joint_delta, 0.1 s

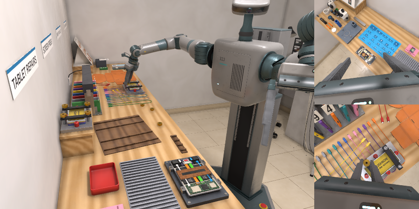R joints 86 116 -95 102 -106 68 -127, 266 -827 832, 15 -30 -94, -89 -46 0, 27. L joints -13 123 19 108 -84 69 -117, 576 538 1104, 41 25 -88, 52 -85 0, 128. Torso joints 609. Base. Camera 1042 697 1361, -53 -76 -39, -82 57 1

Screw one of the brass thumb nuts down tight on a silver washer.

R499498488498496488504490 B500500500
